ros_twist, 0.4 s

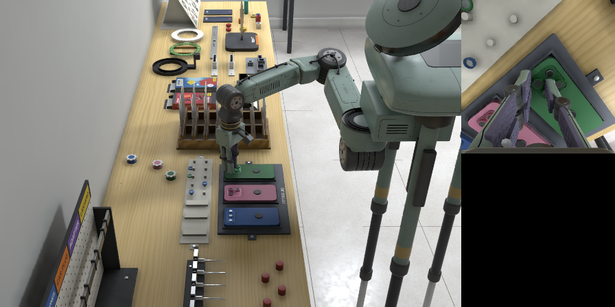R 597 -179 48, 0 0 -100, -64 -77 0, 19. Base. Camera 591 1365 1120, 0 -83 -55, -100 0 -1

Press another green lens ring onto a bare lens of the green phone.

twist: {linear: {x: 0.021, y: 0.025, z: -0.011}, angular: {x: 0.00, y: 0.00, z: 0.00}}
gripper: {position: 0.019}
cmd_vel: {linear: {x: 0.000, y: 0.000}, angular: {z: 0.000}}
